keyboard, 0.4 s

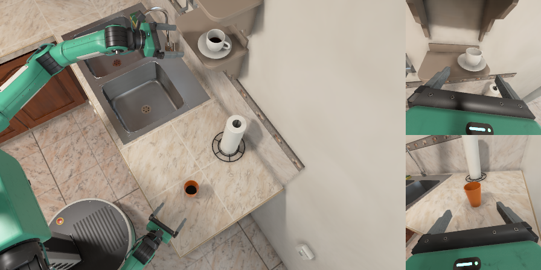R -60 1404 206, 52 33 79, 84 0 -55, 110. L -48 895 731, 92 30 24, 26 0 -97, 110. Camera 1519, 5 92 38, 100 -5 0

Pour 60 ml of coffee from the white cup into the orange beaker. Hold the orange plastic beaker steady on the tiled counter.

esc
